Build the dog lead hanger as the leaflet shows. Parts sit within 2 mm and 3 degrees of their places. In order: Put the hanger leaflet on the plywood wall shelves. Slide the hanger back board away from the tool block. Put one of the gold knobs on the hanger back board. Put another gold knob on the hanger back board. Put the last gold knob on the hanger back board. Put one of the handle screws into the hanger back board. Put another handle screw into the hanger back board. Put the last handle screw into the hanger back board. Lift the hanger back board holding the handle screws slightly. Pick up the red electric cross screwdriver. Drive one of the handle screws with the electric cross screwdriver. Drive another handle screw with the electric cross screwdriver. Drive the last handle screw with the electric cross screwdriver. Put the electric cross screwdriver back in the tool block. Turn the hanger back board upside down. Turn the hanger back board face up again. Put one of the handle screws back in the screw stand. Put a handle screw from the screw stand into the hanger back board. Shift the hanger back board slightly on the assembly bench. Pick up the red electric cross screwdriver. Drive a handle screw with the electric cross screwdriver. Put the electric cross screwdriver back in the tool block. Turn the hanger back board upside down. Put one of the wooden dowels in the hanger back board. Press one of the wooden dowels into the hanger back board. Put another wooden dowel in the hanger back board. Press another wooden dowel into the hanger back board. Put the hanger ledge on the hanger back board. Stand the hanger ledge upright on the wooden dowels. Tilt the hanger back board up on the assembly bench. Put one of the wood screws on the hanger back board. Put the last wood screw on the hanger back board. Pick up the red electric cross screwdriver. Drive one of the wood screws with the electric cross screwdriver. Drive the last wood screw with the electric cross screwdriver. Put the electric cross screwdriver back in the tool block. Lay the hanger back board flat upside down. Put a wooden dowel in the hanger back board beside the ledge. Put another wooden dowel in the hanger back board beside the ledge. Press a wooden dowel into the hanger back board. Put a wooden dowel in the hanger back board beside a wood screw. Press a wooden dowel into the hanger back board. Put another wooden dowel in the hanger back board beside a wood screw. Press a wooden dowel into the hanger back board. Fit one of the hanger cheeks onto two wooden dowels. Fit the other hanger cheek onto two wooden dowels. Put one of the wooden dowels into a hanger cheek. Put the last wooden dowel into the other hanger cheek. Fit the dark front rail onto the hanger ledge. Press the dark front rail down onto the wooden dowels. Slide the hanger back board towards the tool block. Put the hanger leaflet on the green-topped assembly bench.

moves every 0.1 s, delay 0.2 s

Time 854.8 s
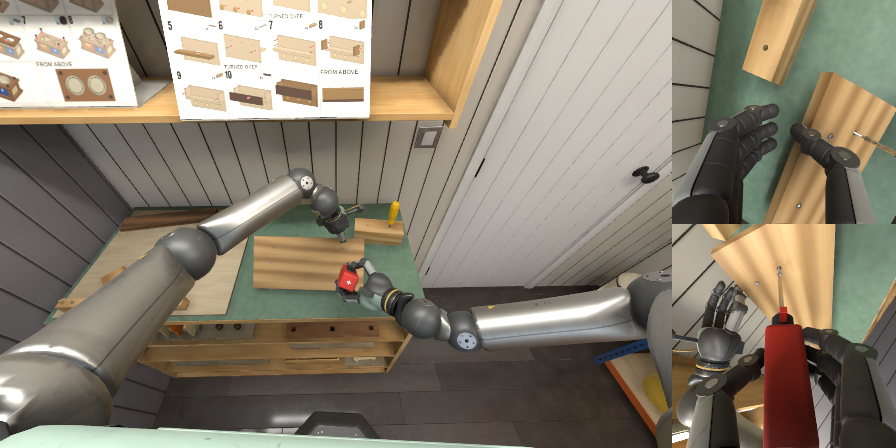C547 R508647337441542569468566432035t500474644i523528646m500527646r477525646e619581283 L503657387521590538522533408014t500517645i523485646m500485646r477485646e431589312 E502547

hold
hold
R501505504
hold
hold
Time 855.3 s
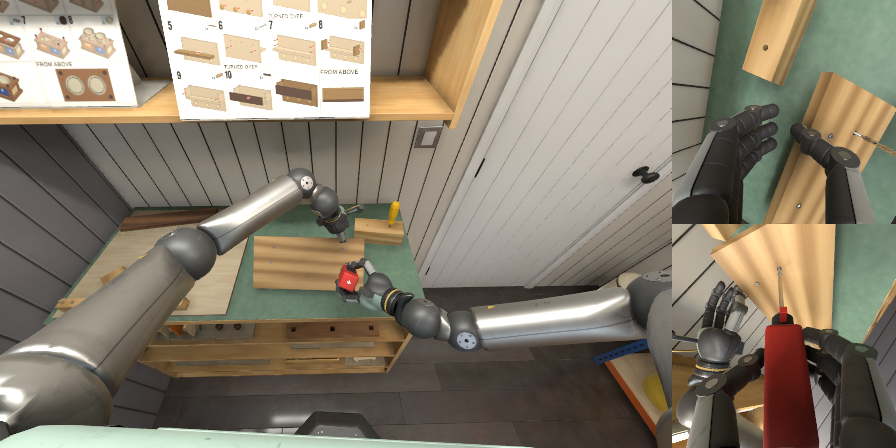C547 R508647337441542569468566432035t500474644i523528646m500527646r477525646e618581283 L503657387521590537522533408014t500517645i523485646m500485646r477485646e430589312 E502547

Lt500514503
hold
hold
R501505504
hold
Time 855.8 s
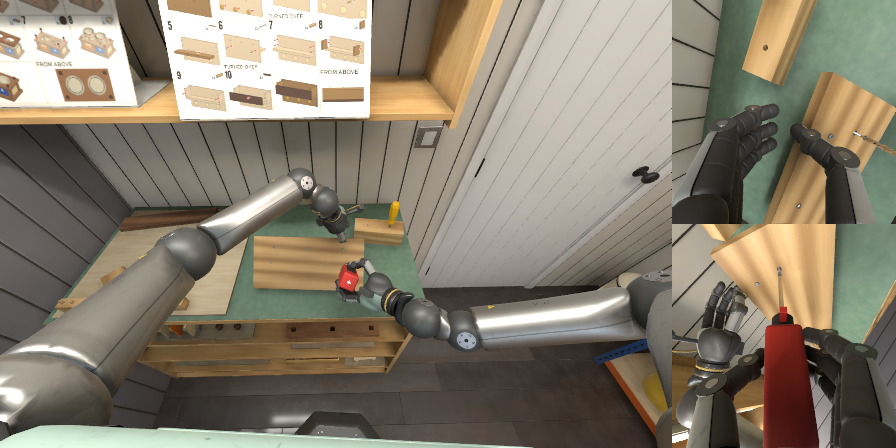C547 R508647337441542569468566432035t500474644i523528646m500527646r477525646e618581283 L503657387521590537522533408014t500516645i523485646m500485646r477485646e430589312 E502547

hold
hold
hold
hold
R501505504
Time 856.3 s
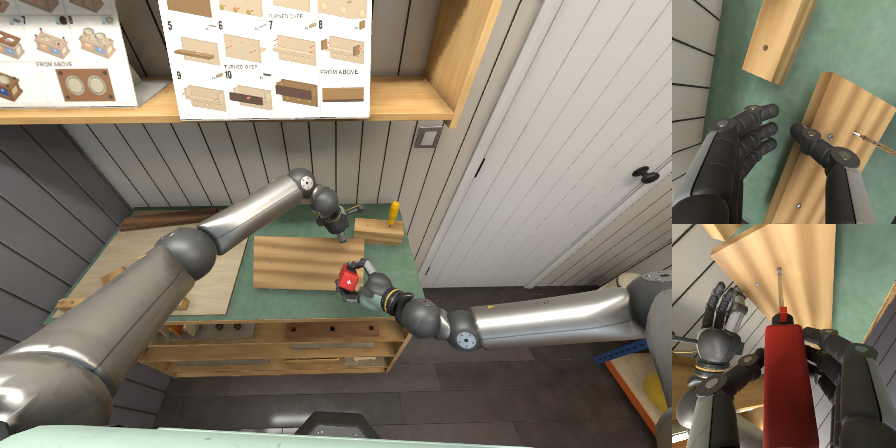C547 R508647337441542569468566432035t500474644i523528646m500527646r477525646e618581283 L503657387521590537522533408013t500516645i523485646m500485646r477485646e430589312 E502547

Lt500514502
hold
hold
Lt500514503
R501505504i500477493
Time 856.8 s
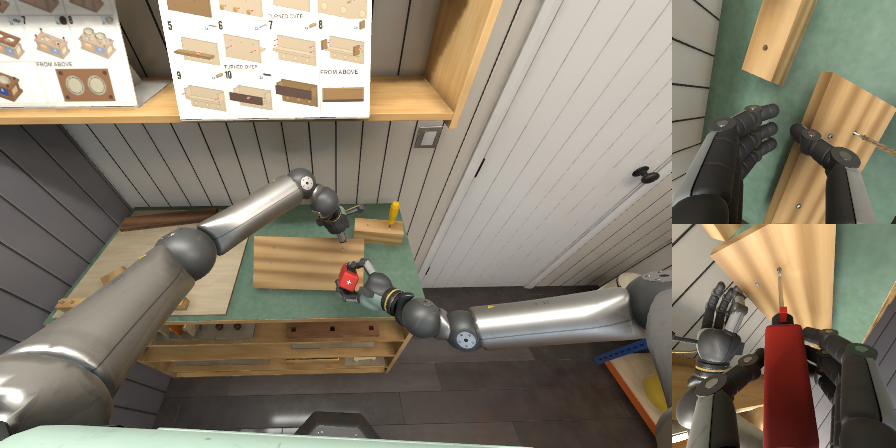C547 R508647337441542569468566432035t500474644i523528645m500527646r477525646e618581283 L503657387521590537522533408013t500516644i523485646m500485646r477485646e430589312 E502547

hold
hold
hold
hold
R501505504 Lt500513504
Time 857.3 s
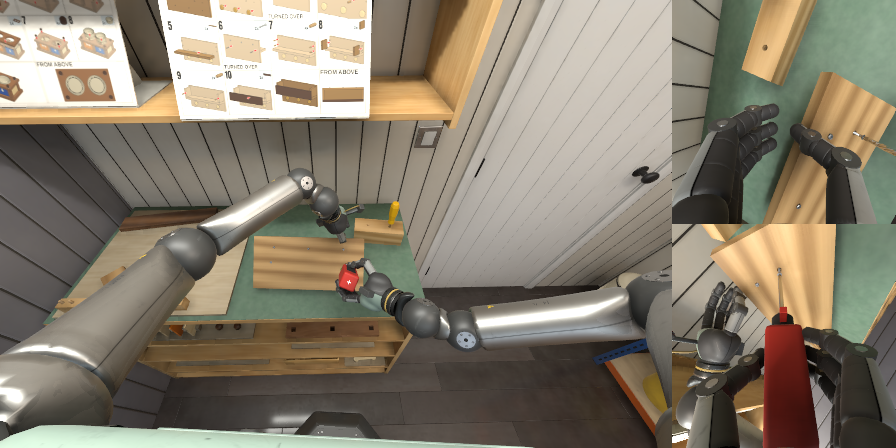C547 R508647338441542569468566432035t500474644i523528646m500527646r477525646e618581283 L503657387521590537522533408013t500516644i523485646m500485646r477485646e431589312 E502547

hold
hold
hold
R501505505
hold
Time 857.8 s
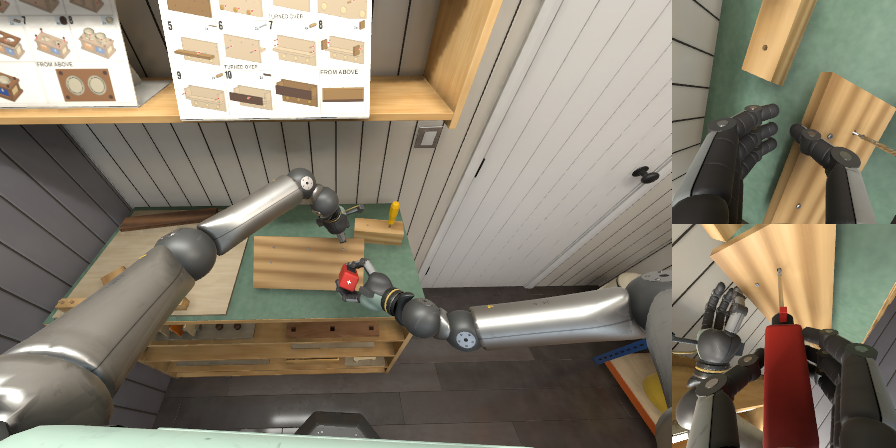C547 R509647338441542569468566432035t500474644i523528646m500527646r477525646e618581283 L503657387521590537522533408013t500516644i523485646m500485646r477485646e431589312 E502547

hold
hold
hold
hold
R501506505
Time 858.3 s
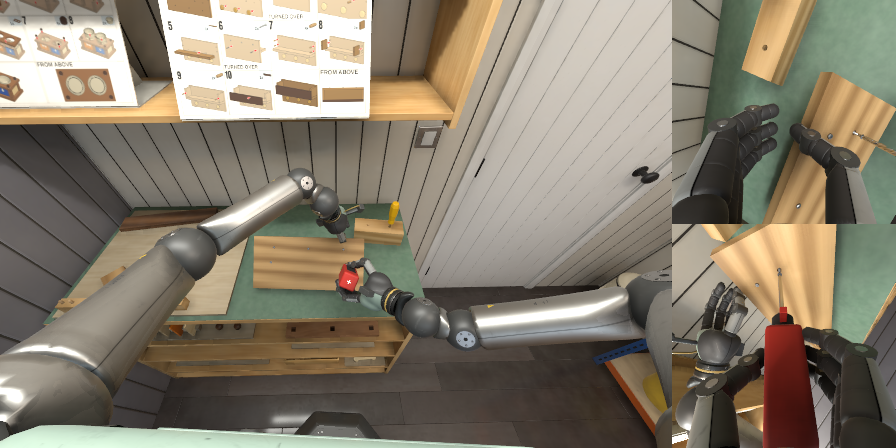C547 R509647338441542569468566432035t500474644i523528646m500527646r477525646e618581283 L503657387521590537522533408013t500516644i523485646m500485646r477485646e431589313 E502547

hold
hold
R501506505
hold
Lt500514504
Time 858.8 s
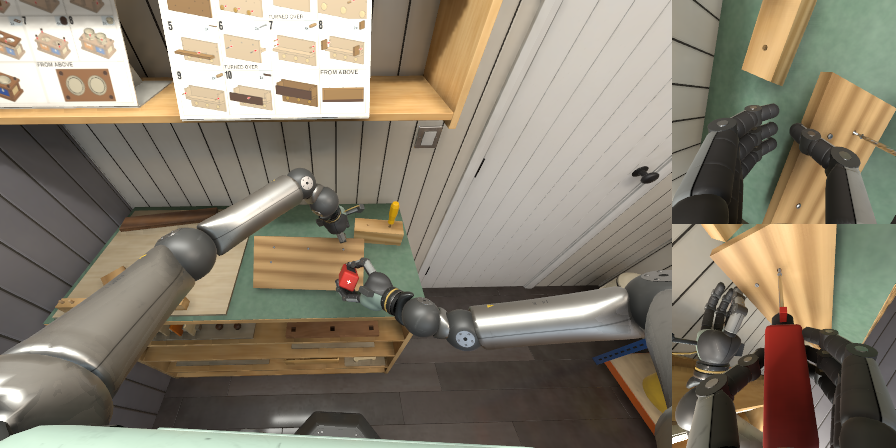C547 R508648338441542569468566432035t500474644i523528646m500527646r477525646e618581283 L503657387521590537522533408013t500516644i523485646m500485646r477485646e431589313 E502547

hold
hold
R501506505
hold
hold
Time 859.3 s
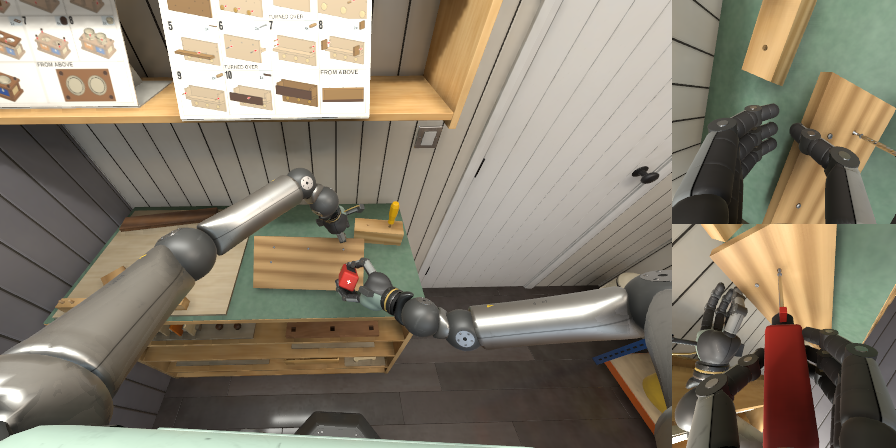C547 R508648338441542569468566432035t500474644i523528646m500527646r477525646e618581283 L503657387521590537522533408013t500516645i523485646m500485646r477485646e431589313 E502547

hold
hold
R502506505 Lt500514503
hold
hold
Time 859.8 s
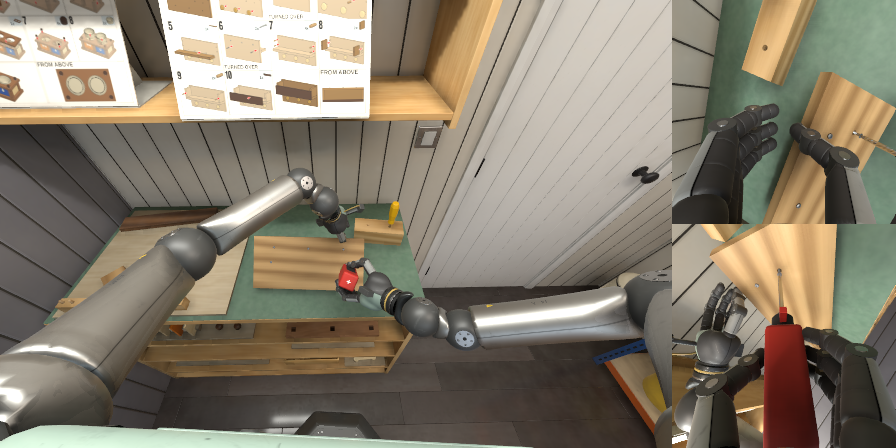C547 R508648338441542569468566432035t500474644i523528646m500527646r477525646e618582283 L503657387521590537522533408013t500516645i523485646m500485646r477485646e431589313 E502547

R501506505
hold
hold
hold
hold
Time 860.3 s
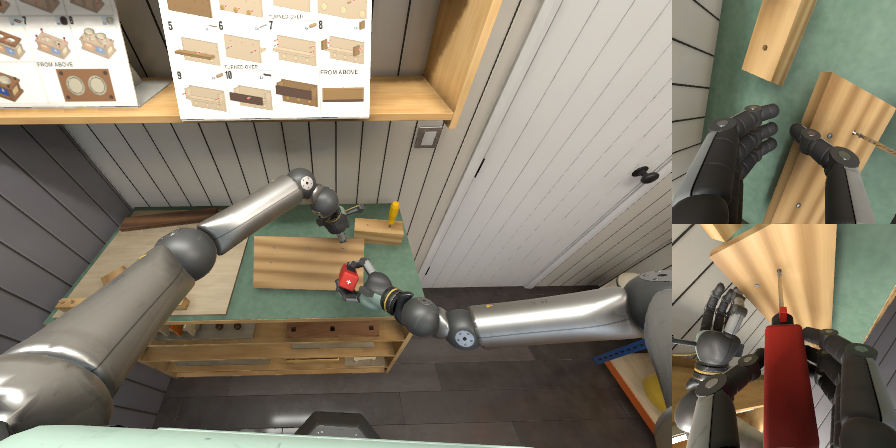C547 R508648338441542569468566432035t500474644i523528646m500527646r477525646e618582283 L503657387521590537522533408013t500516645i523485646m500485646r477485646e431589313 E502547

R501506506
Lt500514502
hold
R502506505
Lt500514503
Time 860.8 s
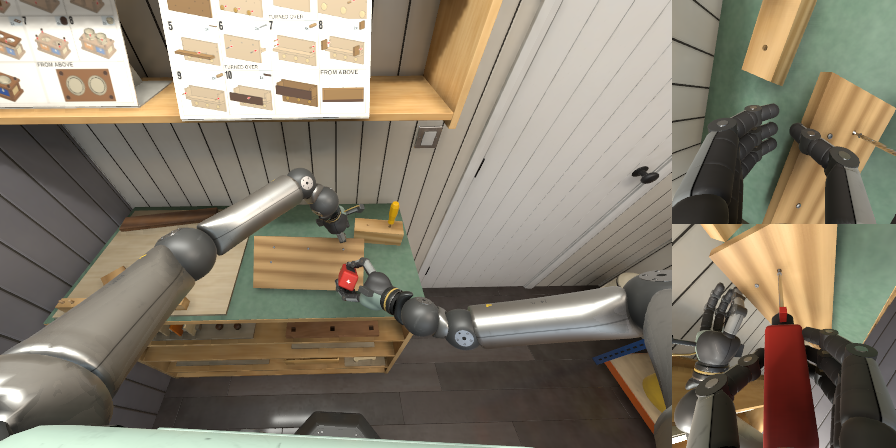C547 R508648339441542569468566432035t500474644i523528646m500527646r477525646e618582283 L503657387521590537522533408013t500516645i523485646m500485646r477485646e431589313 E502547

hold
hold
R501506505
Lt500514504
R502506506
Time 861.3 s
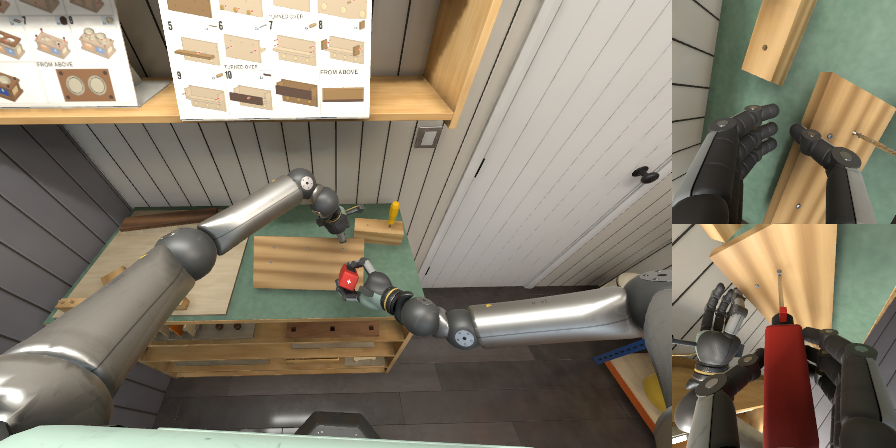C547 R508648339441542569468566432035t500474644i523528646m500527646r477525646e618582283 L503657387521590537522533408013t500516644i523485646m500485646r477485646e431589313 E502547

hold
hold
hold
hold
R501507505
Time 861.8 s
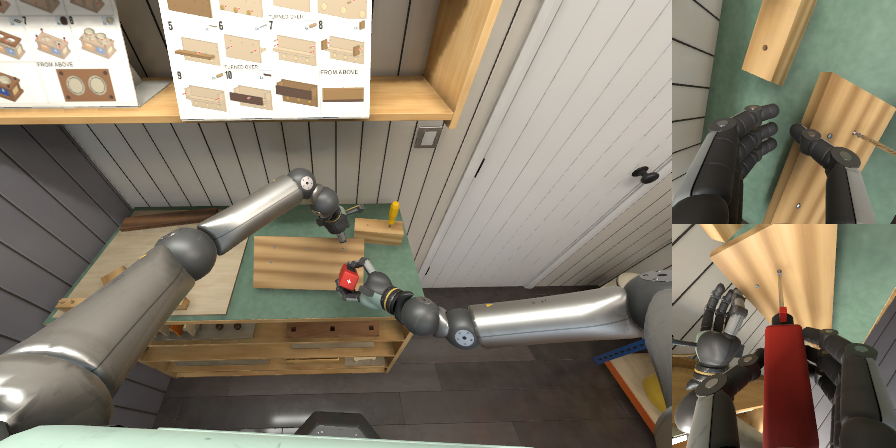C547 R509648339441542569468566432035t500474644i523528646m500527646r477525646e618581283 L503657387521590537522533408013t500516644i523485646m500485646r477485646e431589313 E502547

hold
hold
R502506506
hold
hold
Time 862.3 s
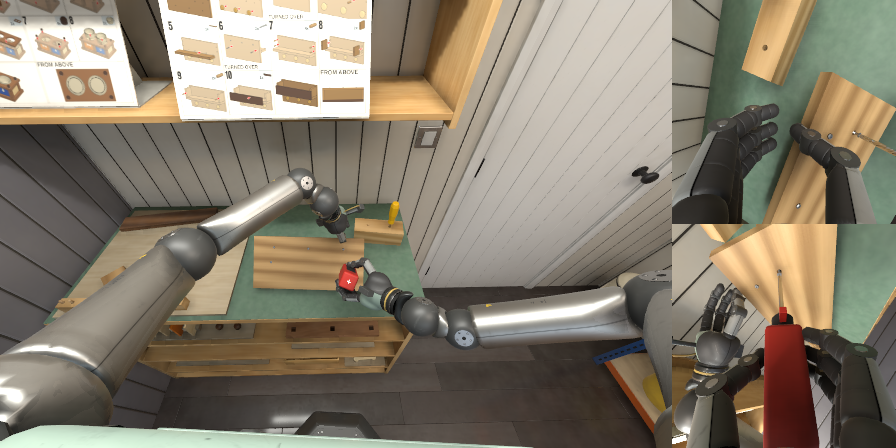C547 R508648339441542569468567432035t500474644i523528646m500527646r477525646e618582283 L503657387521590537522533408013t500516644i523485646m500485646r477485646e431589313 E502547

R501507506
hold
hold
hold
Lt500514504
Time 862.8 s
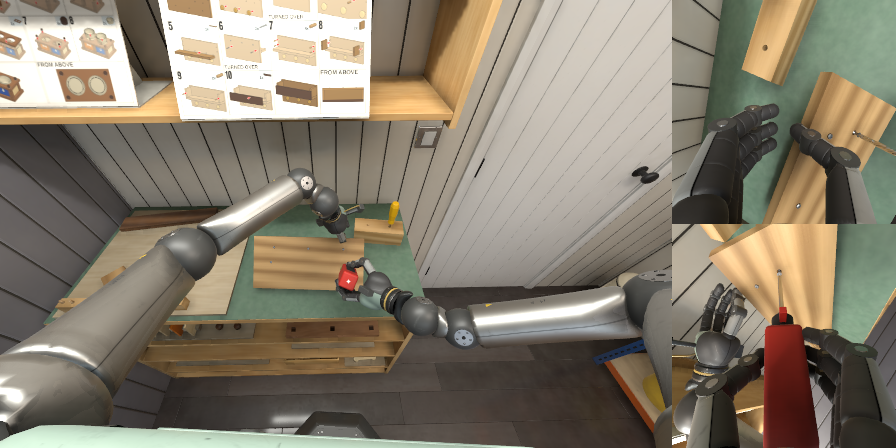C547 R508648339441542569468567432035t500474644i523528645m500527646r477525646e618582284 L503657387521590538522533408013t500516644i523485646m500485646r477485646e431589313 E502547

hold
hold
hold
hold
hold
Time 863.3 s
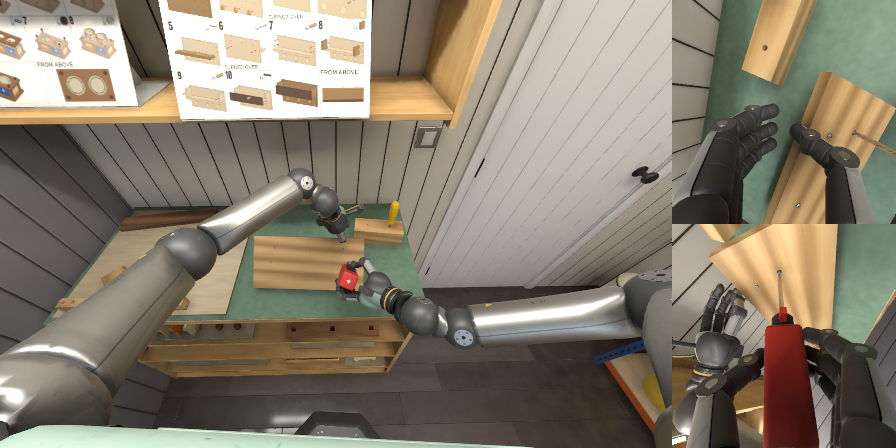C547 R508649339441542569468567432035t500474644i523528646m500527646r477525646e618582284 L503657387521590537522533408013t500516645i523485646m500485646r477485646e431589313 E502547

R502507506
hold
hold
hold
hold
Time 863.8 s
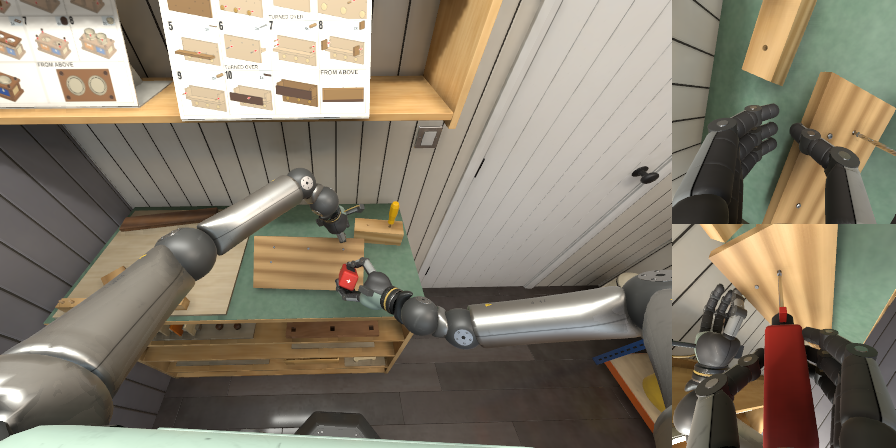C547 R508649339441542569468567432035t500474644i523528646m500527646r477525646e618582284 L503657387521590538522533408013t500516645i523485646m500485646r477485646e431589313 E502547

hold
hold
Lt500514503
R502507506
hold
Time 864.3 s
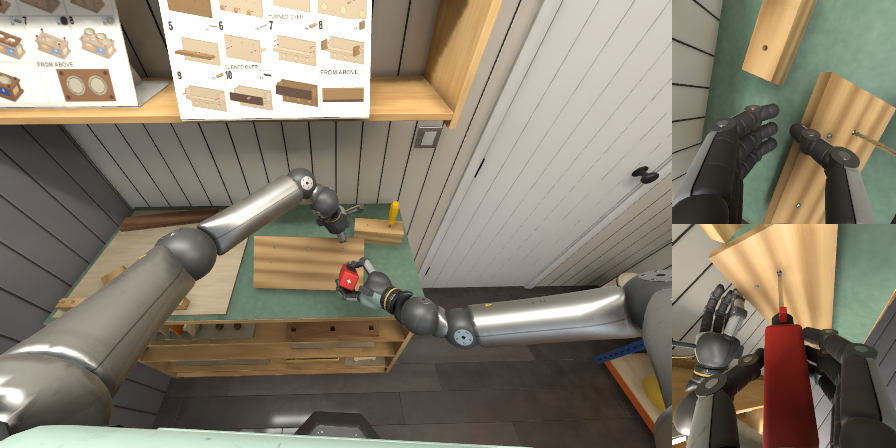C547 R509649339441542569468567432035t500474644i523528646m500527646r477525646e618582284 L503657387521590538522533408013t500516645i523485646m500485646r477485646e431589313 E502547

hold
hold
hold
hold
R501507506
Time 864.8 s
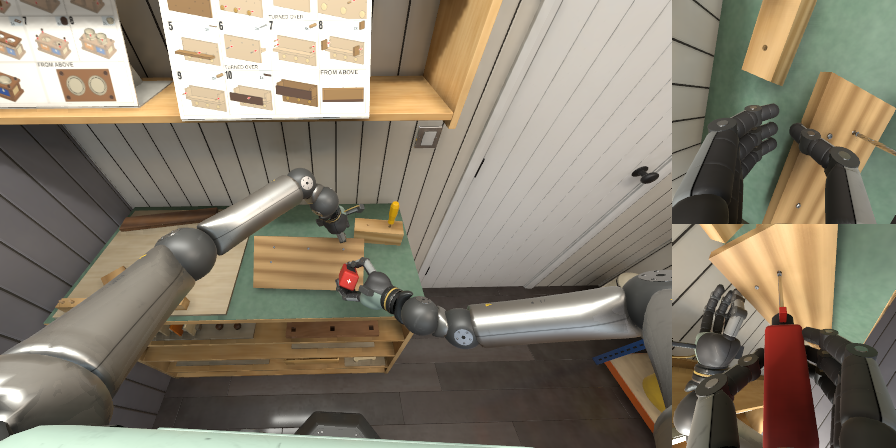C547 R509649339441542569468567432035t500474644i523528646m500527646r477525646e618582284 L503657387521590538522533408013t500516645i523485646m500485646r477485646e431589313 E502547

hold
R502507506
Lt500514503
hold
hold
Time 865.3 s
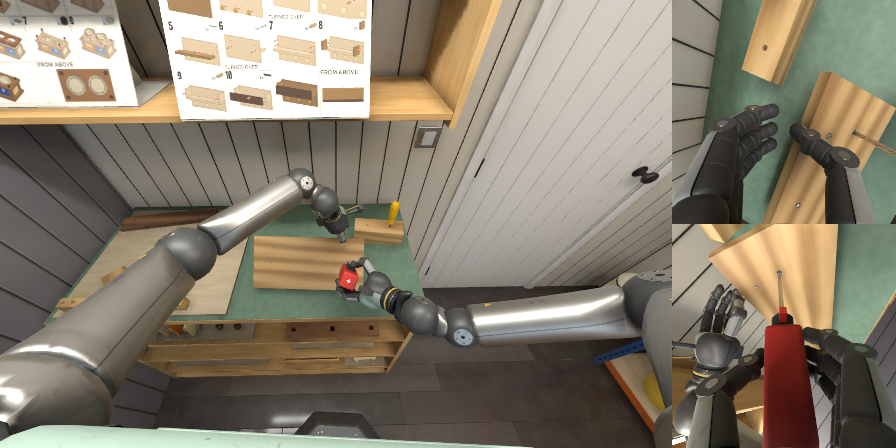C547 R509649339441542569468567432035t500474644i523528645m500527646r477525646e618582284 L503657387521590538522533408013t500516645i523485646m500485646r477485646e431589313 E502547

R502507507
hold
hold
hold
Lt500515503
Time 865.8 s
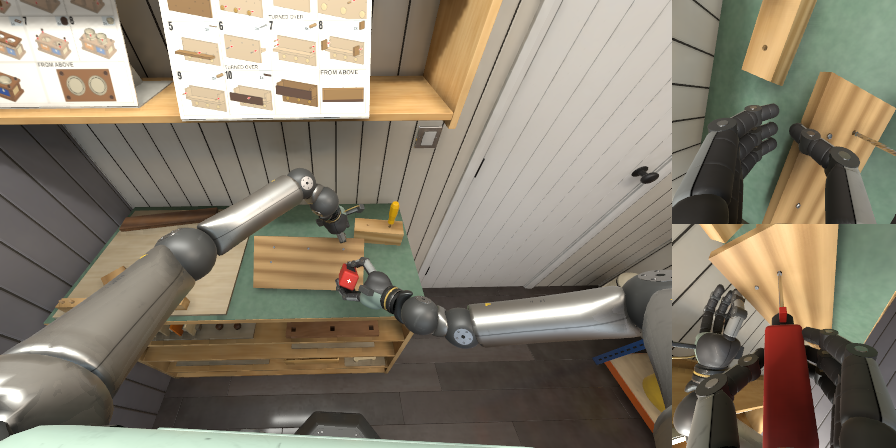C547 R509649340441542569469567432035t500474644i523528645m500527646r477525646e618582284 L503657387521590538522533408013t500515644i523485646m500485646r477485646e431589313 E502547

hold
hold
R502508506
hold
hold
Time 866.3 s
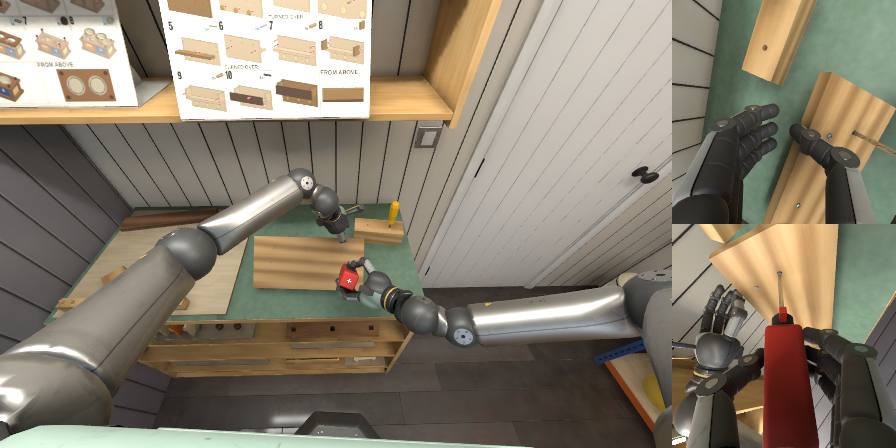C547 R509649340441542569469567432035t500474644i523528645m500527646r477525646e618582284 L503657387521590538522533408013t500516644i523485646m500485646r477485646e431589313 E502547

hold
R501507507
hold
R502508507 Lt500515503
hold
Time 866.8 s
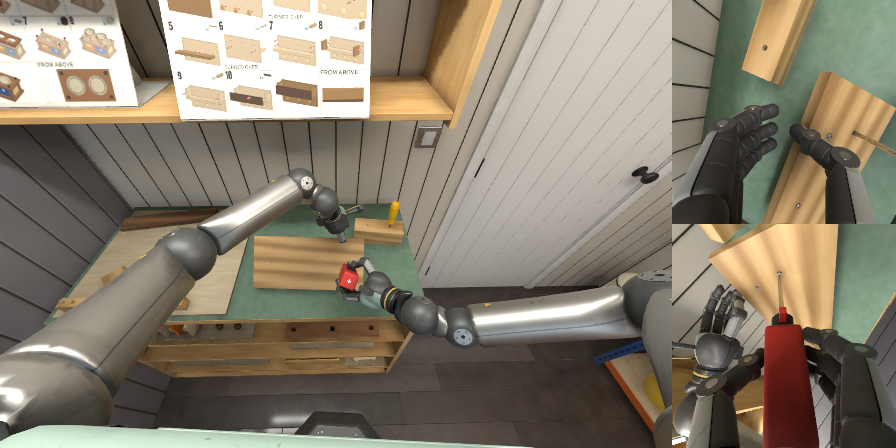C547 R509649340441542569469567432035t500474644i523528645m500527646r477525646e618582284 L503657387521590538522533408013t500516644i523485646m500485646r477485646e431589313 E502547

hold
hold
hold
hold
hold
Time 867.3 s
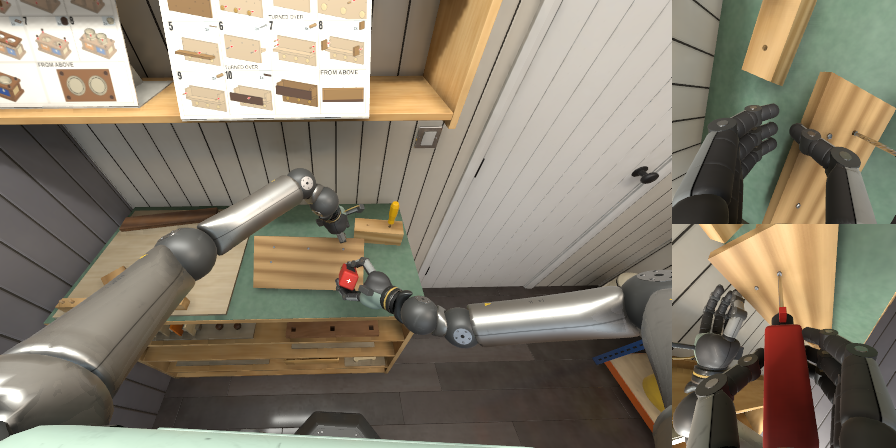C547 R509649340441542569469567432035t500474644i523528645m500527646r477526646e618582284 L503657387521590538522533408013t500516644i523485646m500485646r477485646e431589313 E502547

hold
Lt500515504
hold
hold
hold
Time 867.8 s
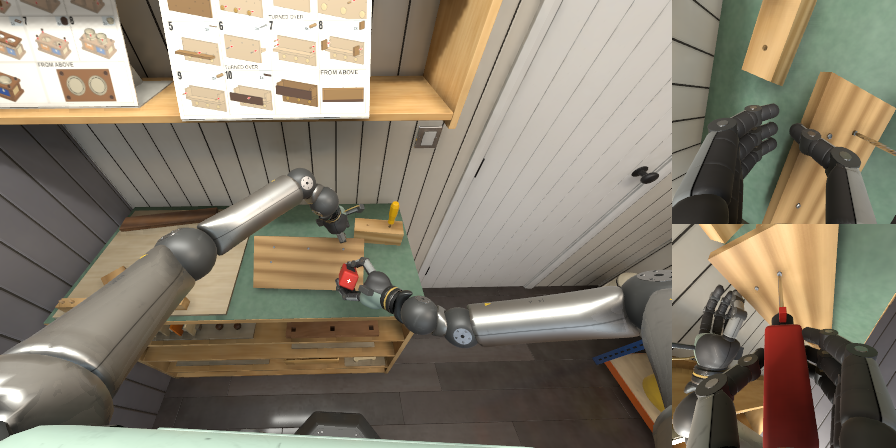C547 R509649340441542569469567432035t500474644i523528645m500527646r477526646e618582284 L503657387521590538522533408013t500516644i523485646m500485646r477485646e431589313 E502547

hold
hold
hold
hold
hold
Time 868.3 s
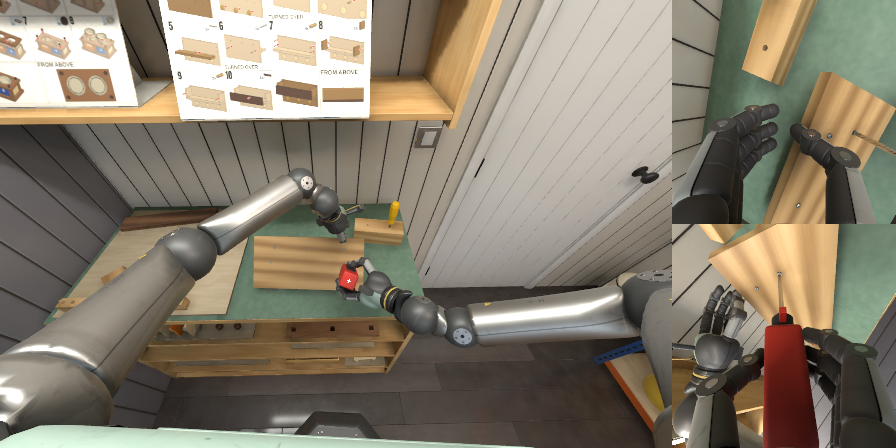C547 R509649340441542569469567432035t500474644i523528645m500527646r477526646e618582284 L503657387521590538522533408013t500516644i523485646m500485646r477485646e431589313 E502547

R502508507
hold
hold
hold
hold
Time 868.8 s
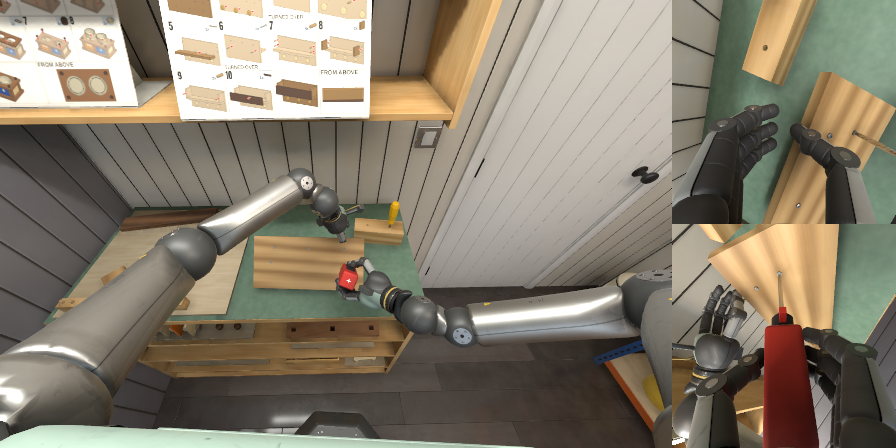C547 R508650340441542569469567432035t500474644i523528645m500527646r477526646e617582284 L503657387521590538522533408013t500516644i523485646m500485646r477485646e431589313 E502547

hold
hold
hold
R502508507
hold
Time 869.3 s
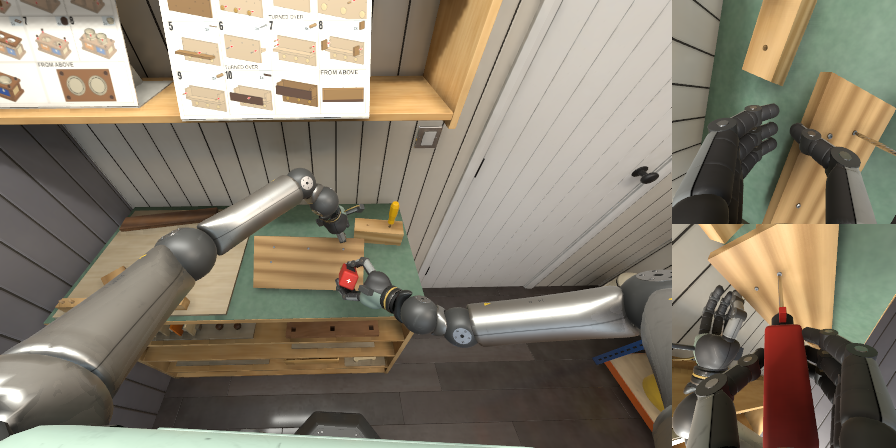C547 R509650340441542569469567432035t500474644i523528645m500527646r477526646e617582284 L503657387521590538522533408013t500516644i523485646m500485646r477485646e431589313 E502547

R503508507
hold
hold
hold
R502508507499502500500
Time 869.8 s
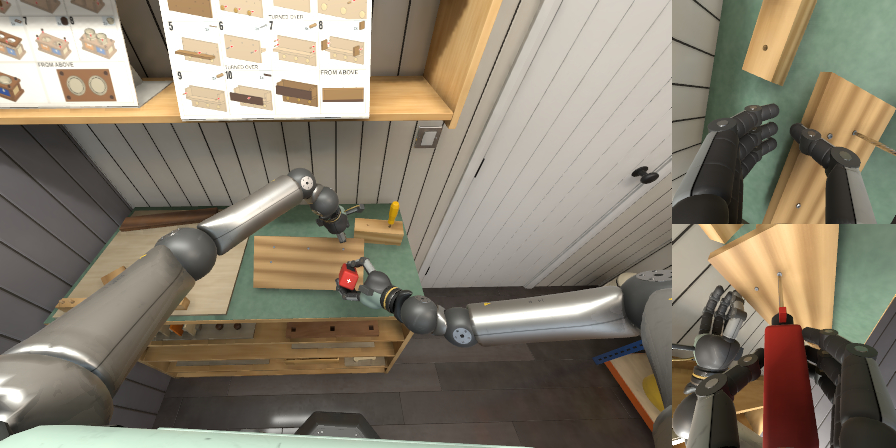C547 R509650340441542569469567432035t500474644i523528645m500527646r477526646e617582284 L503657387521590538522533408013t500516644i523485646m500485646r477485646e431589313 E502547

hold
hold
hold
hold
R502508508
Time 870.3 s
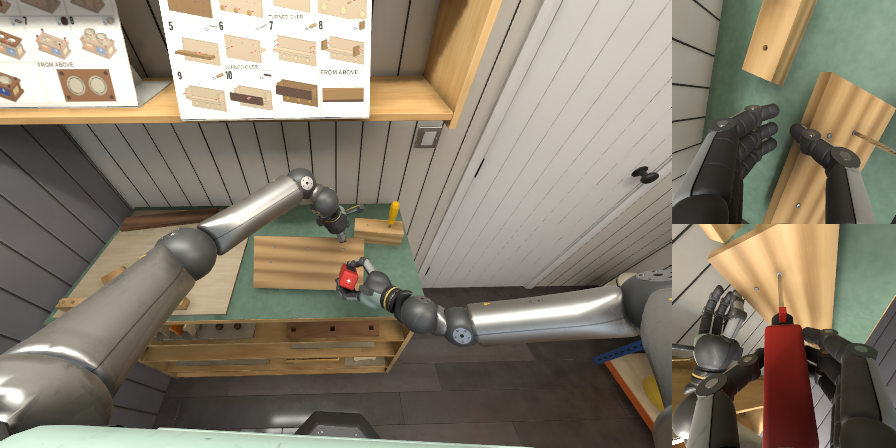C547 R509650340441542569469567432035t500474644i523528645m500527646r477526646e617582284 L503657387521590538522533408013t500516644i523485646m500485646r477485646e431589313 E502547

hold
hold
R503509507
hold
hold
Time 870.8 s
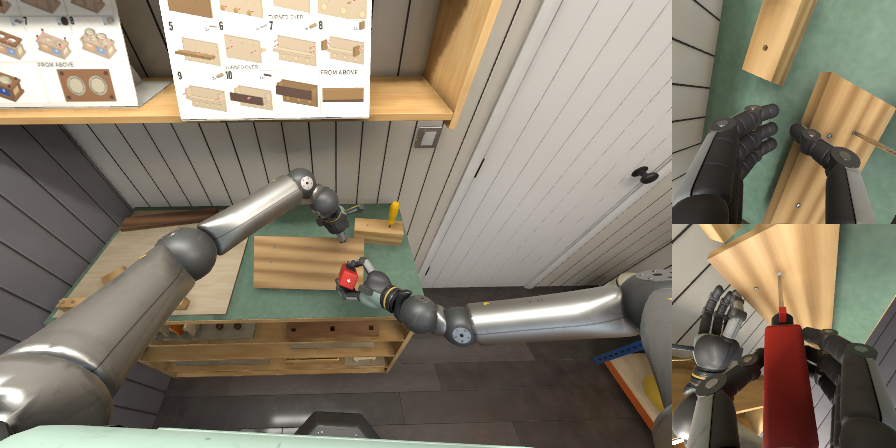C547 R508650340441542569469567432035t500474644i523528645m500527646r477526646e617582284 L503657388521590538522533408013t500516644i523485646m500485646r477485646e431589313 E502547

hold
Lt500514504
R503507507
hold
hold
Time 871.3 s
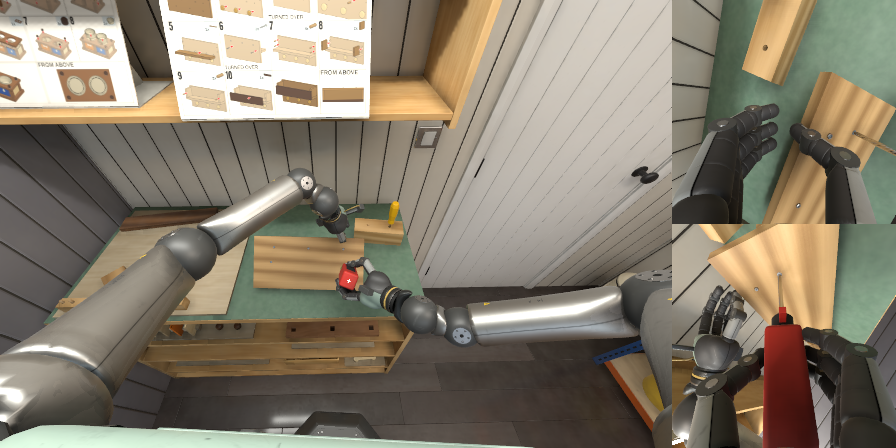C547 R509650340441542569469567432035t500474644i523528645m500527646r477526646e617582284 L503657388521590538522533408013t500516644i523485646m500485646r477485646e431589313 E502547

hold
hold
R502508507
hold
Lt500515503
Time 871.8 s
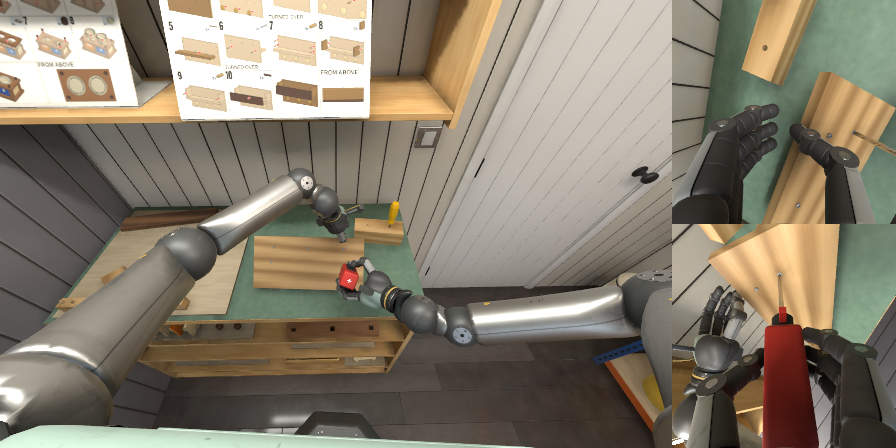C547 R509650340441542569469567432035t500474644i523528645m500527646r477525646e618582284 L503657387521590538522533408013t500516645i523485646m500485646r477485646e431589313 E502547

hold
hold
hold
hold
hold
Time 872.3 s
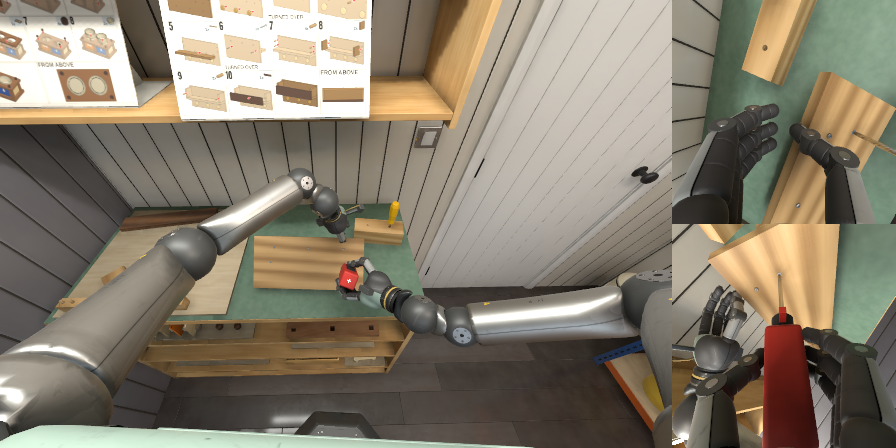C547 R509650341441542569469567432035t500474644i523528645m500527646r477526646e617582284 L503657387521590538522533408013t500516645i523485646m500485646r477485646e431589313 E502547

hold
hold
hold
hold
Lt500516503
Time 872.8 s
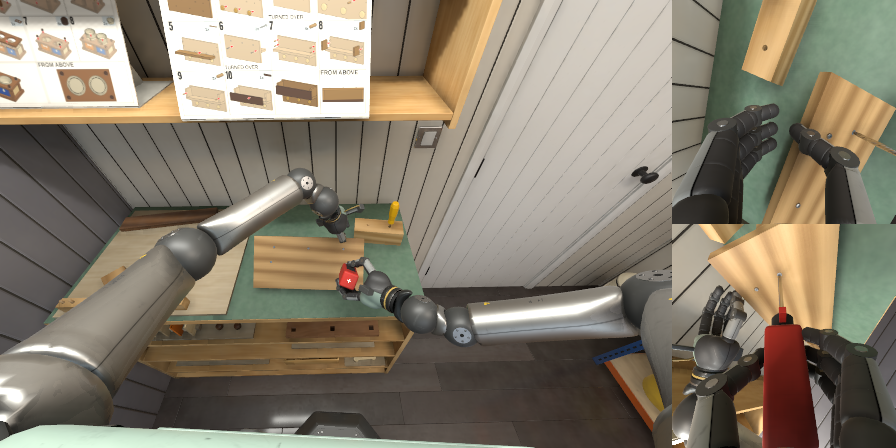C547 R509650340441542569469567432035t500474644i523528645m500527646r477526646e617582284 L503657387521590538522533408013t500516644i523485646m500485646r477485646e431589313 E502547

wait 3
R502509508 L500505495
hold
hold
Lt500516504
hold
hold
Rt500539479i500479494m500476493
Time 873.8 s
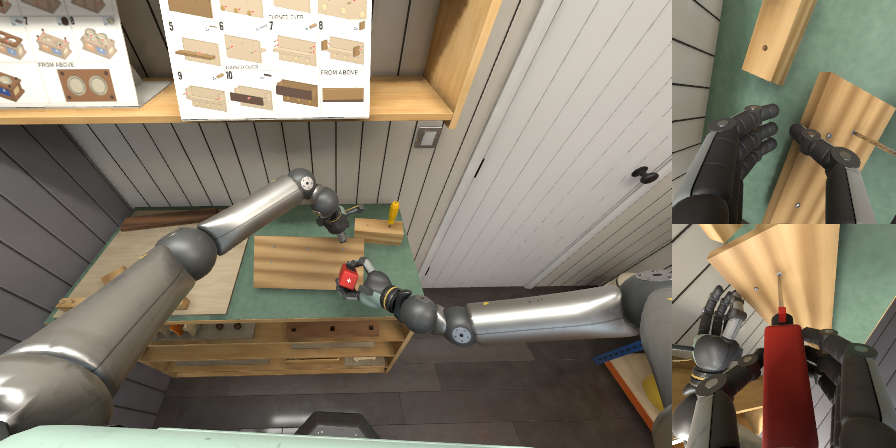C547 R509650341441542569469567432035t500474644i523527645m500526646r477525646e617582284 L503657388521590538522533408013t500515644i523485646m500485646r477485646e431590313 E502547

hold
hold
hold
R503509508
hold
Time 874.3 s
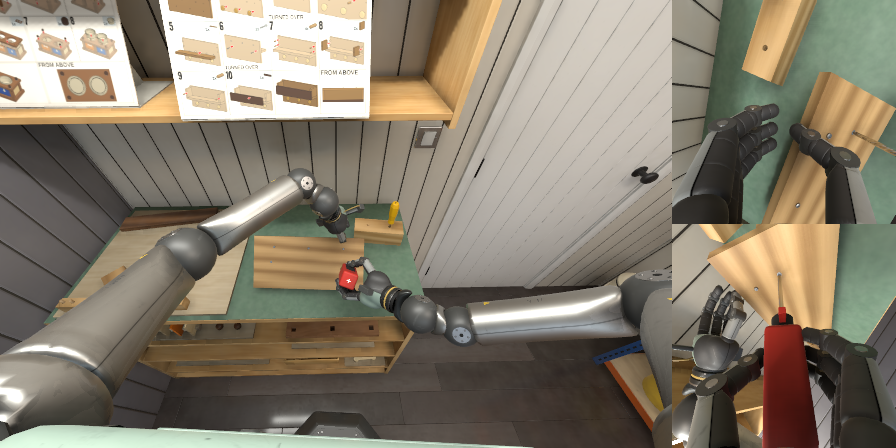C547 R509650341441542569469567432035t500474644i523527645m500526646r477526646e617582284 L503657388521590538522533408013t500516644i523485646m500485646r477485646e431589313 E502547

hold
R503504504 L500504497
R503499499 L500503498
R502494494e502497499 L500502499t500516504
R501490489 L500501499
R500488487i500476493m500475492 L500499500
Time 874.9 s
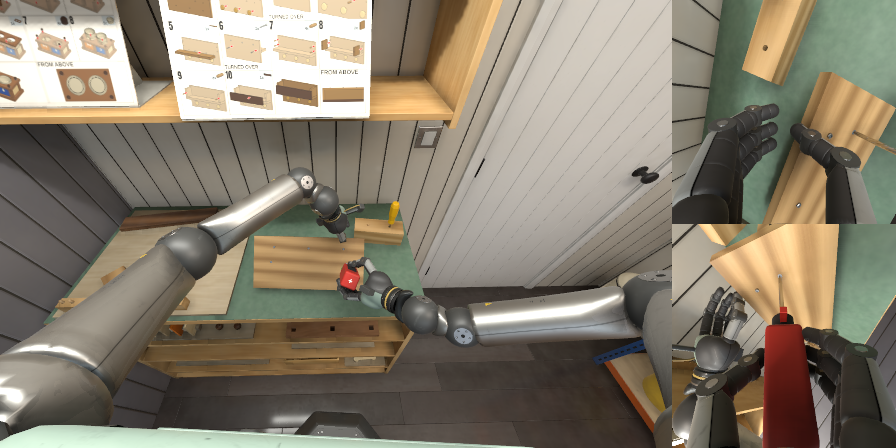C547 R509650340441542569469567432035t500474643i523528646m500527646r477525646e618582283 L503657387521590537522533408014t500517645i523485646m500485646r477485646e431589313 E502547

R500489488 L500497500t500510502
R500493492 L500497499t500508501
Lt500505501
Lt500502500
Lt500500501
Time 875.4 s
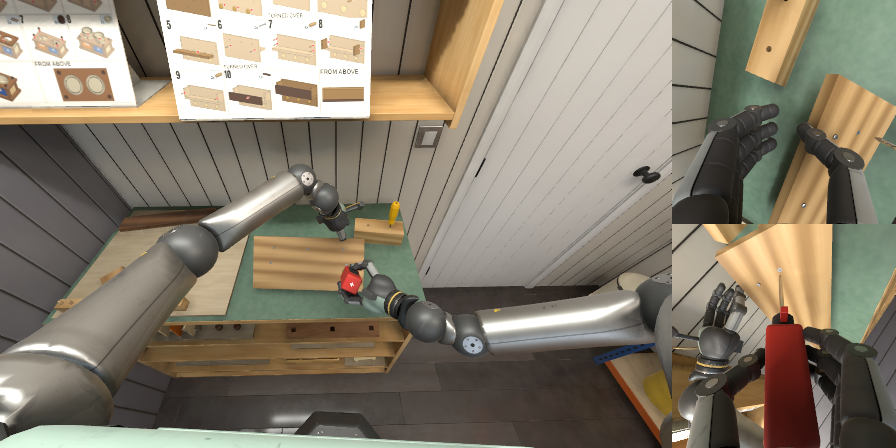C547 R510646335442543569468566432035t500474643i523529646m500527646r477525646e620580280 L503656388521591537521532408021t500524647i523485646m500485646r477485646e432588312 E502547

Lt500498500
Lt500497500
Lt500496499
Lt500496499
R501498499 L499497500t500497498i500498500m500498500r500498500
R510492498497503501500 L499491502t500502498i500494500m500494500r500494500
R520485498494506503500 L499484504t500506499i500491500m500491500r500491500
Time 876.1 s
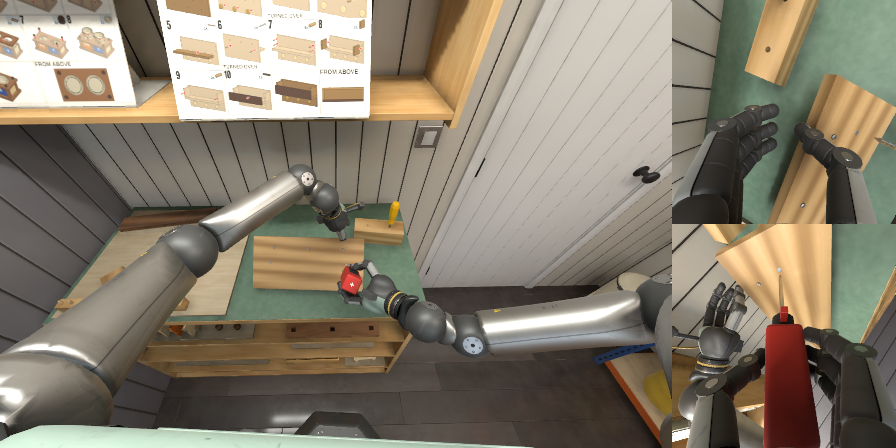C547 R510645335442543569468566432035t500474643i523529646m500527646r477525646e620580280 L503656388521591537521532408018t500521646i523485646m500485646r477485646e432588312 E502547

R526482504491510504500 L495485503501503500500t500510499i500489500m500489500r500489500
R526481510489512504500 L489489500501508501500t500511500i500488500m500488500r500488500
R524482516488514505500 L482493498501512501500t500512500i500488500m500488500r500488500
R520485520489514505500e505476501 L477495496502515501500t500512500i500488500m500488500r500488500
R514488527490515505500e498480510 L473497494502517502500t500513500i500488500m500488500r500488500
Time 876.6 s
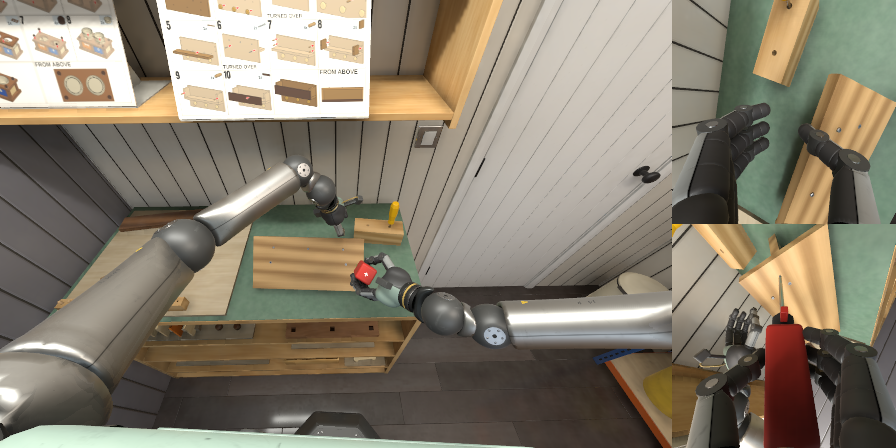C547 R520639337449548571455555430035t500474643i523529646m500527646r477525646e627572275 L501650390522590536516533407036t500528645i523474647m500474646r477474647e429585314 E502547

R508492532491516505500e490487518 L473497494502519502500t500513500i500488500m500488500r500488500
R504496535492517506500e484493523 L473496494502519502500t500513500i500488500m500488500r500488500
R503497537493518506500e481494526 L473496494502519502500t500511500i500490500m500490500r500490500
R501497537493517506500e479496526 L474496494502519502500t500507500m500494500r500494500
R500497537493517506500e476496527 L473496494502519502500
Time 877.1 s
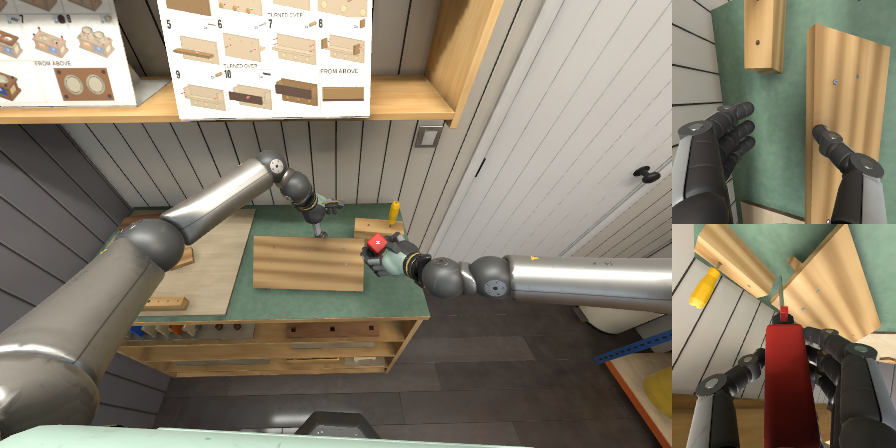C547 R528634350463556574433539436035t500474643i523529646m500527646r477525646e626563280 L490648388529590532488536408067t500543645i523458647m500458646r477458647e416583311 E502547

R501497537494517506500 L474496494502519502500
R501496538494518506500 L473496494502519502500
R502497537493518506500 L474495495502519501500
R501497537493517506500 L474496494502518501500
R501497538493517506500e467500523 L475497494502518502500
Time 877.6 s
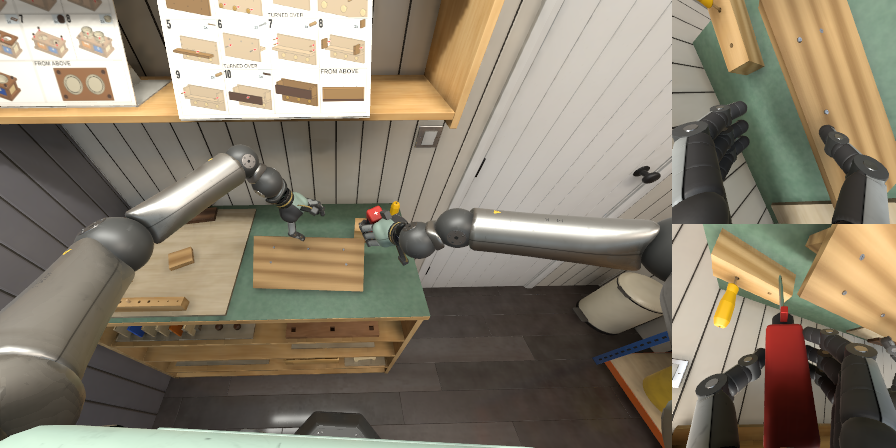C547 R530633373482563576411522460035t500474643i523529646m500527647r477525646e614562293 L475646385536591523452539421083t500551645i523450647m500451647r477451647e406579309 E502547

R501496538493517506500 L475496494503519501500
R502495538494517505500 L476495495503519500500e493486501
R502496537494517505500t500538480i500475492 L475497494503519500500e492481501
R502497535494516505500 L476495495504519499500e493482501
R502499530495514505500 L475495495504519499500e496483501
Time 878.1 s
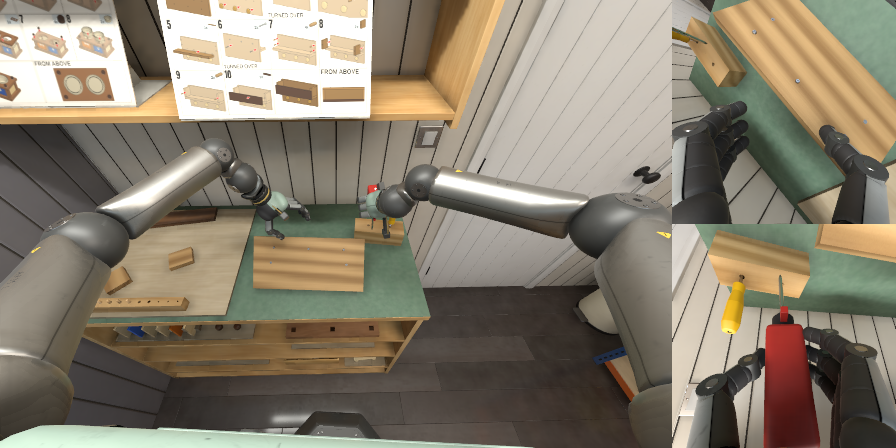C547 R532633394497571570401508489035t500474643i523529646m500527647r477525646e597563304 L461645382541590513427541444083t500551645i523450647m500451647r477451647e399574307 E502547

R502506519497509503500 L475496495504518498500e498485502
R501511508499504502500 L475496496505518498500
R502509501 L472496497505518498500
L470496499505518498500e509484509
L472503500504516498500e517487513
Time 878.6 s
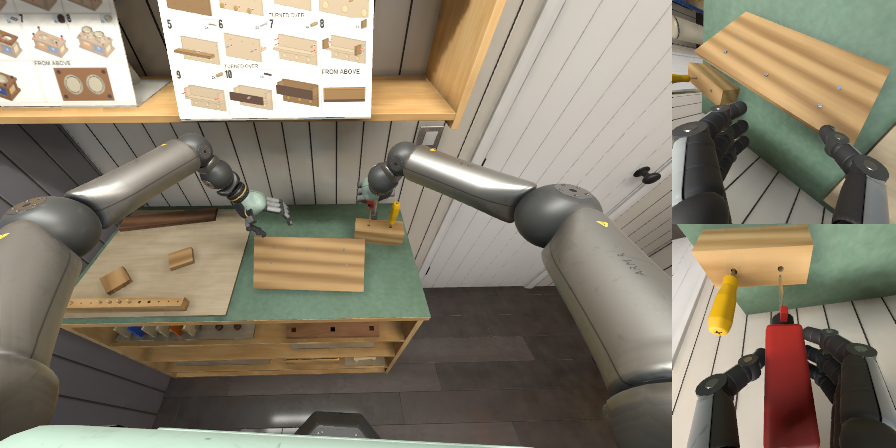C547 R533636408506577564400500509035t500474643i523529646m500527647r477525646e582565310 L448644380546588505415546476083t500551645i523450647m500451647r477451647e395566306 E502547

L477510501504513498500e521494513
L487515499503508499500e518502510
L495515498501504500500e516504507
L500511496e513504506
Le509502504
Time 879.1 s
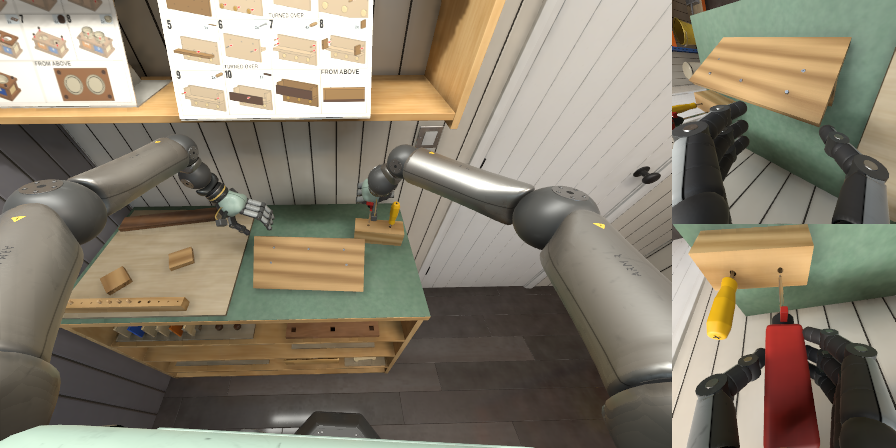C547 R533637408506577564400500509035t500474643i523529646m500527646r477525646e582566310 L434646381550586499414550501083t500551645i523450647m500451647r477451647e399562309 E502547

hold
L501499497
hold
hold
hold
